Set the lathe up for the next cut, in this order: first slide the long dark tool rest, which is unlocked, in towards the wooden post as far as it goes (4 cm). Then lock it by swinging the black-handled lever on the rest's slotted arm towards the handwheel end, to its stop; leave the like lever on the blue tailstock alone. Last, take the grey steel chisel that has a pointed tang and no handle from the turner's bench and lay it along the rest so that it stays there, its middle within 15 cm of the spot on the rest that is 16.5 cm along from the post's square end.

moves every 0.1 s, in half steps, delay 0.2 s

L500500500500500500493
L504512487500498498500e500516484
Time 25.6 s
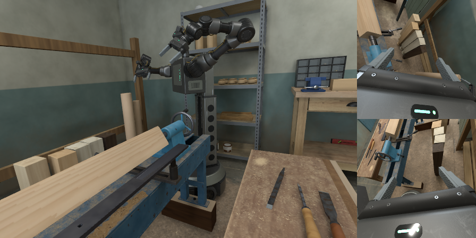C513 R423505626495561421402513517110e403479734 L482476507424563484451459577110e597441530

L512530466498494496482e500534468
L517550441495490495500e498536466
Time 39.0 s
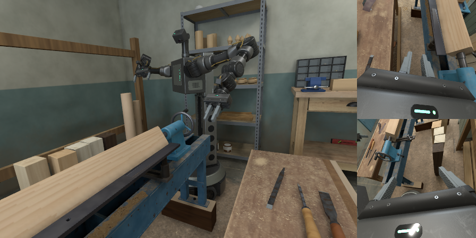C513 R423505626495561421402513517110e403479734 L534548430453567442423500563024e598469515

L611518468502498498506
L609520468502496498500
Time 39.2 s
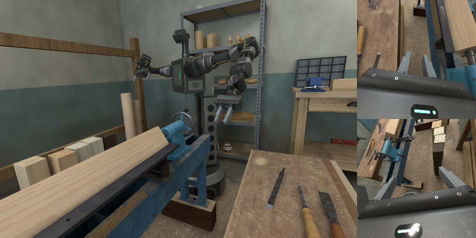C513 R423505626495561421402513517110e403479734 L545550427453568443422500563030e599469516

L609520468502496498505
L611518468502498498500
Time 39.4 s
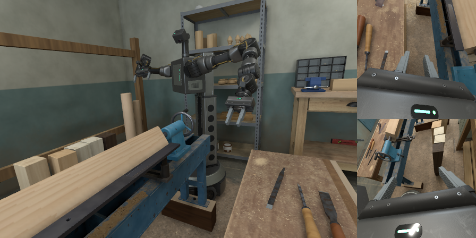C513 R423505626495561421402513517110e403479734 L556552423454568443422500562036e600471517

L611518470502498498506
L609520470502498498500
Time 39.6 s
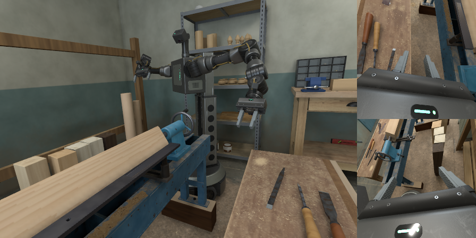C513 R423505626495561421402513517110e403479734 L568554420455569443421500562041e600474516

L605520471502498498503
L589514473502498498500
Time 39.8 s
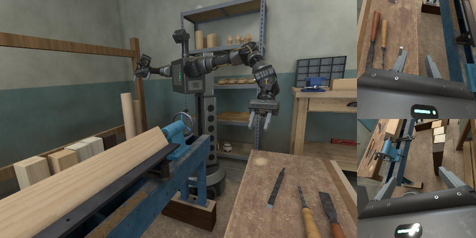C513 R423505626495561421402513517110e403479734 L579556417456570444421500561047e600478515

L568510479
L539506489
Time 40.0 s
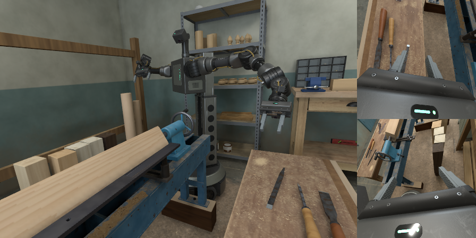C513 R423505626495561421402513517110e403479734 L589557414456570444421500561050e599483513

hold
hold
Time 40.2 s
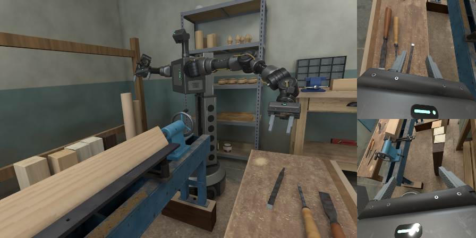C513 R423505626495561421402513517110e403479734 L594558412456570444421500561050e598487511

hold
R500502500 L500502500
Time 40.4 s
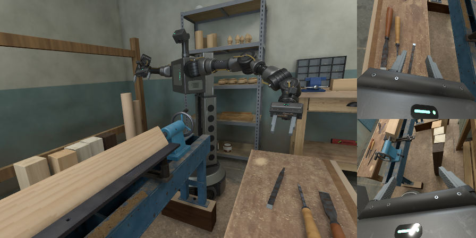C513 R423505626495561421402513517110e403479734 L594558412457570444421500561050e597487511

R500512500e500512500 L500510500e502512502
R500524500e500524500 L500524500e502526502
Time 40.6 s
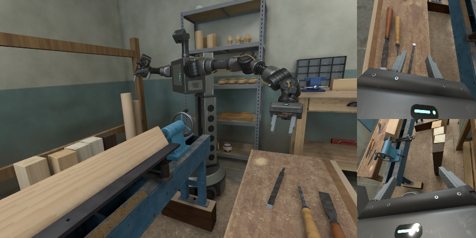C513 R423505626495561421402513517110e403479734 L594558412457571444421500561050e597487511

R500538500e500538500 L500536500e500538500
R500548500e500546500 L500548500e500546498
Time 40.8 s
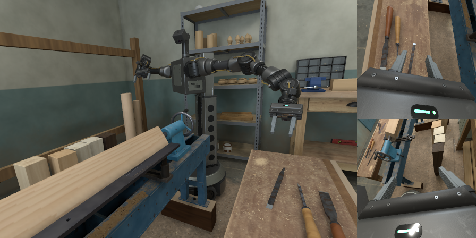C513 R423507626495561421402513517110e403482734 L594561412457570444421500561050e598490511

R500552500e500550500 L500552500e498550498
R500550500e500548500 L500550498e500548500
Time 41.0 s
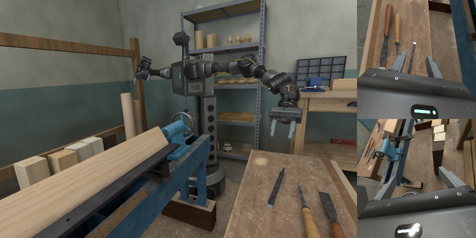C513 R423512626495561421402513517110e403486734 L594566413457571444421500561050e598494511

R500550500e500550500 L500548500e500550500
R500550502e500550500 L500548500e500550500
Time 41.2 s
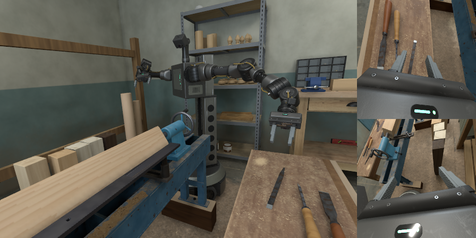C513 R423517626495561421402513517110e403491734 L594571412457571444421500561050e597500511

R500544502e500546500 L500544500e500544500
R500542500e500544500 L500544500e500542500
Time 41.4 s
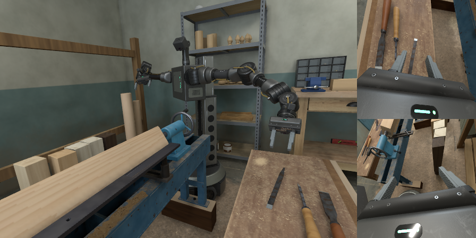C513 R423523626495561421402513517110e402497734 L594576412457570444421500561050e597505511

R500544500e500544500 L500544502e500544502
R500546500e500544500 L500544500e500544502
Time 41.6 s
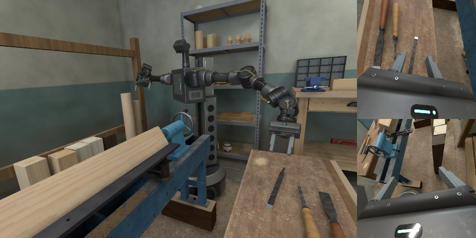C513 R423527626495561421402513517110e403501734 L594581412457570444421500561050e597509511

R500546500e500546500 L500544500e500544500
R500546500e500546500 L500546500e500546500
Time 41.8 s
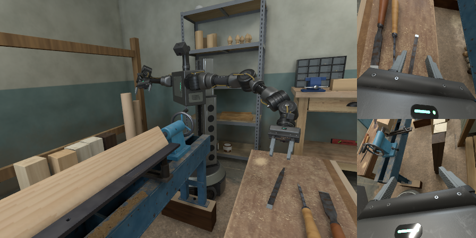C513 R423532626495561421402513517110e403506734 L594585412457570444421500561050e597514511

R500546500e500546500 L500546500e500546502
R500544502e500546500 L500544500e502544502
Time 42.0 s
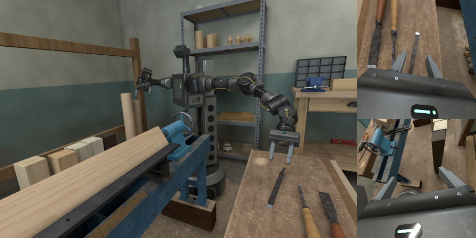C513 R423537626495561421402513517110e403511734 L594590412457571444421500561050e597519511

R500536502e500540500 L500536500e502538502
R500524500e500528500 L500524500e502526502
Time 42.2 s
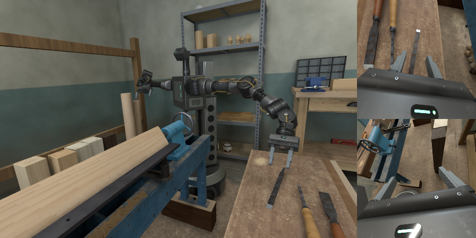C513 R423541626495561421402513517110e403515734 L594595412457571444421500561050e597524511

R500512500 L500512500e500514500
hold
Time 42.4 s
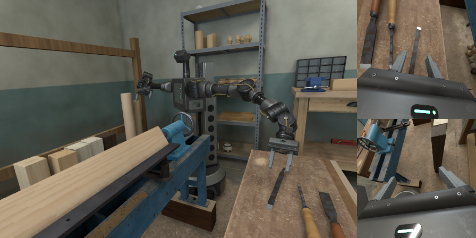C513 R423544626495561421402513517110e403519734 L594598412457570444421500561050e598527511

hold
hold
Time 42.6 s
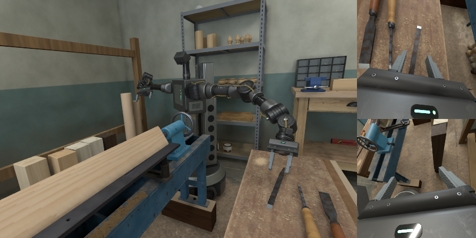C513 R423545626495561421402513517110e403519734 L594598412457570444421500561050e597527511

hold
L500526502500498500500
L498552502
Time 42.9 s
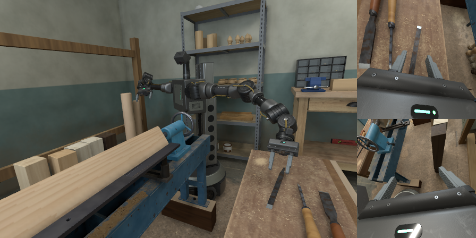C513 R423545626495561421402513517110e403519734 L594598412457570444421500561050e597527511

L498564500
L498558498
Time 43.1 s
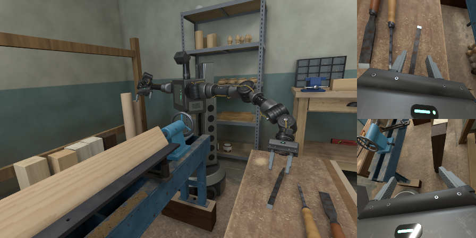C513 R423545626495561421402513517110e403519734 L594601413457571443420500560050e597531511

L500546500
L500534502
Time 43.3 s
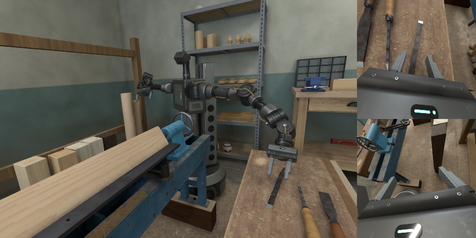C513 R423545626495561421402513517110e403519734 L594608412457570443420500560050e596536510

L500518502
hold
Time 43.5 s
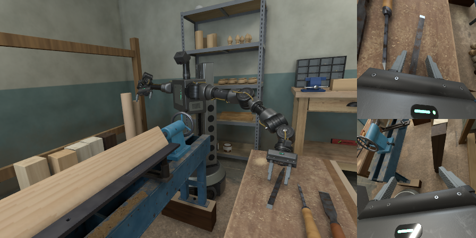C513 R423545626495561421402513517110e403519734 L594612412457570443420500560050e595539510

L500506500
R500500498 L500506500502500500460
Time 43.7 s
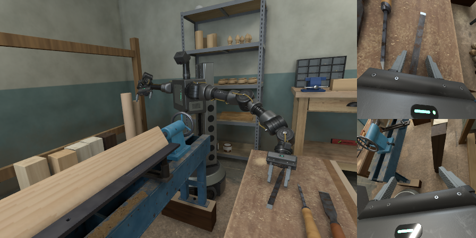C513 R423545626495561421402513517110e403519734 L594613413457570443420500560050e595540510

L500506500502500500460
L500506500502500500460
L500506500502500500460
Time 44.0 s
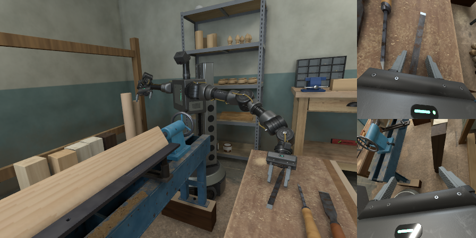C513 R423545626495561421402513517110e403519734 L594613413457570443420500560050e595540509

L498506500502500500468
hold
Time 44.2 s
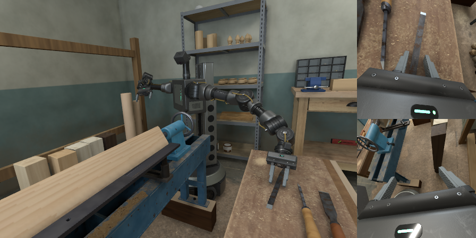C513 R423545626495561421402513517110e403519734 L594613413457570443420500560024e595540509

L496502501
L496488501
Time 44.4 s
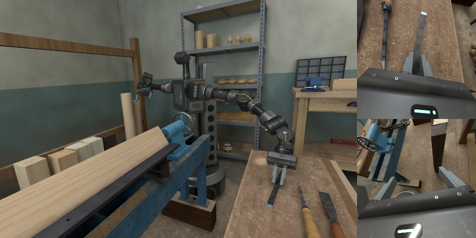C513 R423545626495561421402513517110e403519734 L594613413457570443420500560018e595540510

L498472500e509478507
L500454500
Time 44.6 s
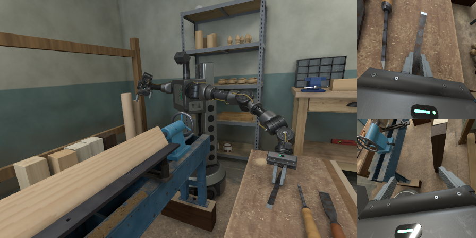C513 R423545626495561421402513517110e403519734 L594613413458571443420500560017e595539510

L500446502
L500452502
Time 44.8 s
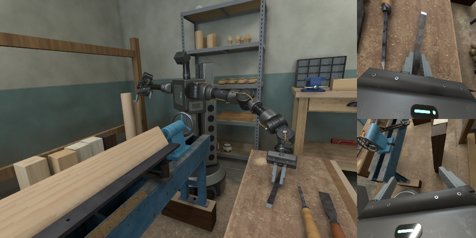C513 R423545626495561421402513517110e403519734 L593610412457571444420499560017e596536510

L500460500
L500476500
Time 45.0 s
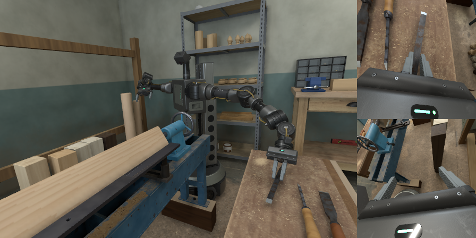C513 R423545626495561421402513517110e403519734 L594605413458571444420500560017e597532511

hold
L500498500
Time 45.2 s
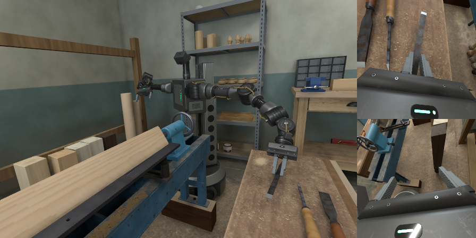C513 R423545626495561421402513517110e403519734 L594601412458571444420500560017e598529512

hold
hold
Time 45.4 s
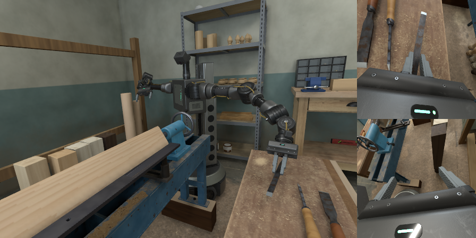C513 R423545626495561421402513517110e403519734 L593601413457571444420500560017e598530512

L482474498
L461448497500498500500
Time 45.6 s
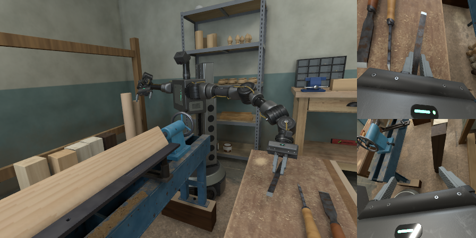C513 R423545626495561421402513517110e403519734 L594601412457571444420500560017e598530511

L443426495500496500500
L437416494498496500500
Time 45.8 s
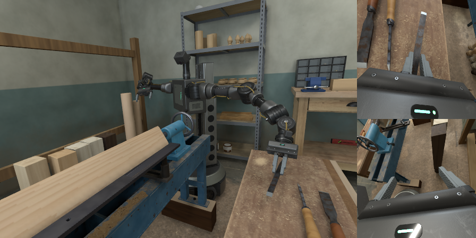C513 R423545626495561421402513517110e403519734 L591598412458571444420499560017e598525512

L431410493498496500500
L431410493
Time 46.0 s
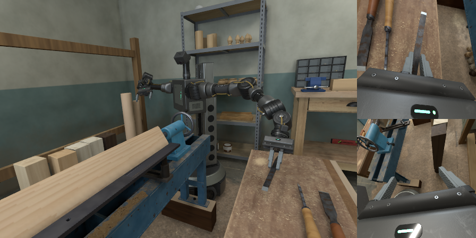C513 R423545626495561421402513517110e403519734 L585590412459571443419500558017e598517513

L429412493500498502500e486444502
L426414491500496502500e484450502
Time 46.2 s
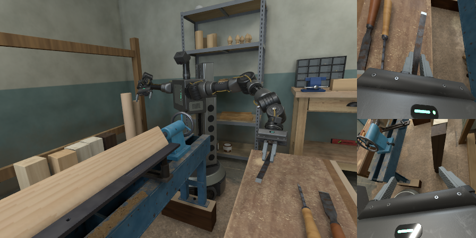C513 R423545626495561421402513517110e403519734 L578581411460571442418500557017e597509514

L422420488
L416428487498496500500
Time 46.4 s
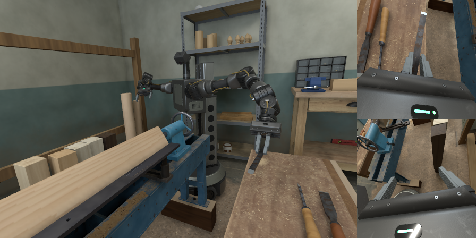C513 R423545626495561421402513517110e403519734 L571572410460571442417500556017e596504514

L407440484498496500500
L403450482500496500500
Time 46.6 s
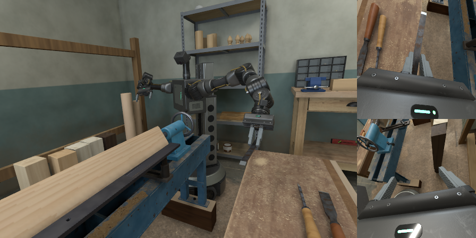C513 R423545626495561421402513517110e403519734 L563564409461571441416500555017e592499513

L397462479500496502500
L394472477
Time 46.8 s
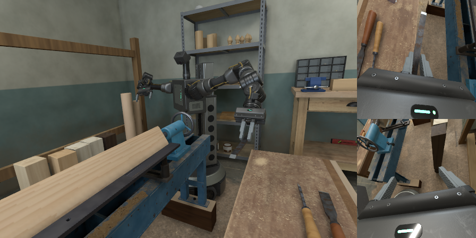C513 R423545626495561421402513517110e403519734 L553559407462571440416500554017e588496510

L392484475498496500500
L394490475
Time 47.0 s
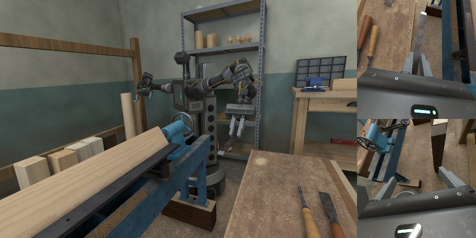C513 R423545626495561421402513517110e403519734 L542555405463571440415500552017e582495507

L390492474500496500500
L392492473
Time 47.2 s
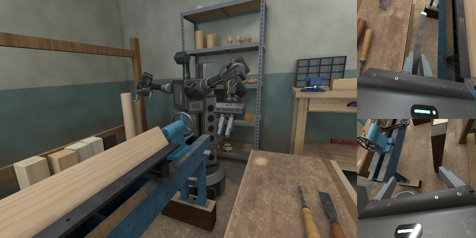C513 R423545626495561421402513517110e403519734 L531554402464571439414500551017e576495503

L392494473498496500500
L392492475498496502500
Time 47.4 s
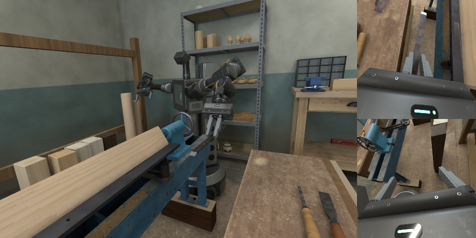C513 R423545626495561421402513517110e403519734 L520553400465571439413500550017e568495498

L398492477498496502500e421518466
L404492478e418514470
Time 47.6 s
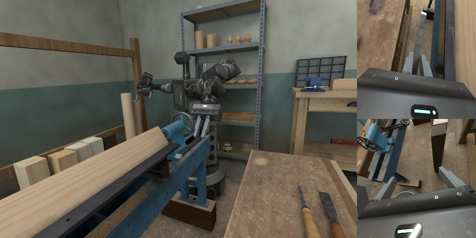C513 R423545626495561421402513517110e403519734 L509553397466571439413500549017e560497494

L407500484498498500500e417506478
L406506490498498500500
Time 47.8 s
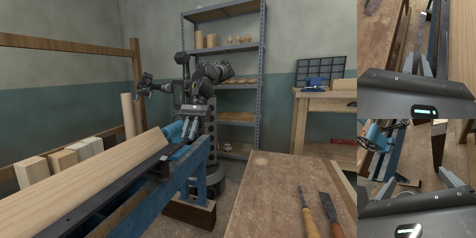C513 R423545626495561421402513517110e403519734 L498553395467571438412500547017e551498491

L409518501
L419530514500500502500
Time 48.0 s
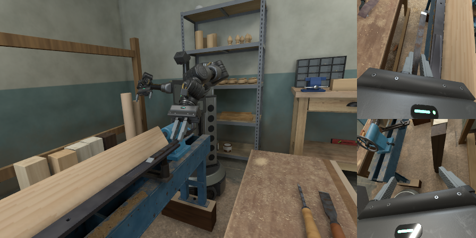C513 R423545626495561421402513517110e403519734 L489553393468571438411500546017e542498490

L436540522
L451544524
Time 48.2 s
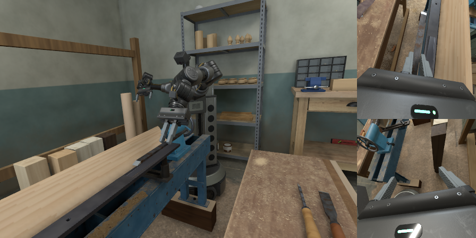C513 R423545626495561421402513517110e403519734 L480556393468571437411500546017e536499489

L466546518
L483546510
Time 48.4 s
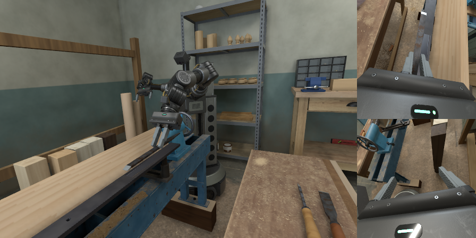C513 R423545626495561421402513517110e403519734 L474561396468571438411500546017e533500488

L494540503
L500532502
